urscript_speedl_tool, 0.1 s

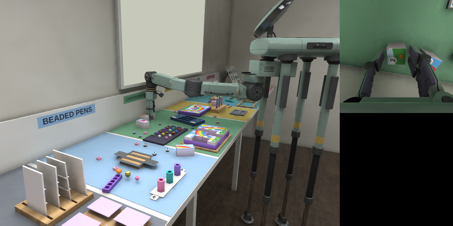R -121 411 1542, 0 100 0, -28 0 -96, 54. Base. Camera 460, 0 26 97, 100 -1 0

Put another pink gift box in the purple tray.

speedl(in_tool([-0.002, -0.006, 0.000, 0.00, 0.00, 0.00]), a=5)
rq_move(179)
set_base([0.000, 0.000, 0.00])
